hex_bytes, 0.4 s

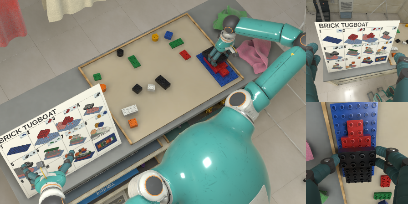R 379 1639 1129, -1 100 -1, -84 -1 -54, 57, tips 0 -37 145, 12 37 146, -12 37 146. L -254 1341 518, -22 58 78, 93 -11 35, 126, tips 0 75 145, 12 -74 147, -12 -74 147. Base. Camera 1720, 4 87 48, 100 -5 0

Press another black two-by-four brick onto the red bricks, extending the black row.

7ED7EF8F1800800800AA4800800800800800800800800800800800800800800800000800800800800800800800800800800800800
